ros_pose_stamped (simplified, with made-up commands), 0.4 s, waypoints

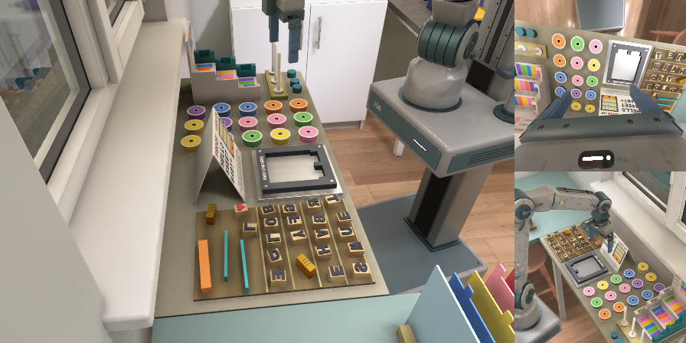R 480 -38 277, 0 0 -100, 0 100 0, 110. Base. Camera 791 748 633, -22 -72 -65, -95 31 -2
pose: {position: {x: 0.4800, y: -0.0382, z: 0.2768}, orientation: {x: 0.000, y: 1.000, z: 0.000, w: 0.000}}
gripper: {position: 0.1100}
base: {forward: 0.0000, left: 0.0000, turn_left: 0.000}

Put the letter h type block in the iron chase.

pose: {position: {x: 0.4796, y: -0.0379, z: 0.2770}, orientation: {x: 0.000, y: 1.000, z: 0.000, w: 0.000}}
base: {forward: 0.0524, left: 0.0049, turn_left: 0.197}
